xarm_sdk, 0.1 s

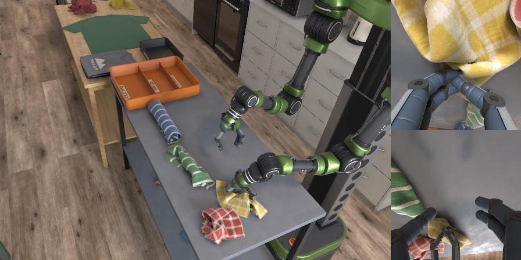R 548 -101 122, 0 17 -98, -100 5 1, 59, tips 0 -39 145, 12 37 147, -12 38 147. L 604 58 33, 1 -42 -91, 100 7 -2, 0, tips 0 2 144, 12 -4 147, -12 1 145. Base. Camera 1146 742 1083, -34 -67 -65, -91 41 5
right.set_servo_cartesian([548.0, -100.8, 122.3, 179.3, 10.0, -92.8])
right.set_gripper_position(400)
right.move_thumb(0.0, -38.9, 145.4)
right.move_index(11.5, 37.3, 146.5)
right.move_middle(-11.5, 37.8, 146.5)
left.set_servo_cartesian([604.4, 57.7, 33.3, -178.5, 25.1, 94.8])
left.set_gripper_position(0)
left.move_thumb(0.0, 1.9, 144.1)
left.move_index(11.5, -4.4, 146.7)
left.move_middle(-11.5, 0.6, 145.0)
base.move(0.0, 0.0, 0.0)

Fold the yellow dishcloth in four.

right.set_servo_cartesian([547.9, -100.6, 122.3, 179.3, 10.0, -92.8])
right.set_gripper_position(404)
right.move_thumb(0.0, -39.2, 145.4)
right.move_index(11.5, 36.9, 146.5)
right.move_middle(-11.5, 38.2, 146.7)
left.set_servo_cartesian([604.4, 60.7, 42.5, -178.5, 25.1, 94.8])
left.set_gripper_position(3)
left.move_thumb(0.0, -8.1, 137.1)
left.move_index(11.5, 5.6, 140.8)
left.move_middle(-11.5, 5.6, 140.9)
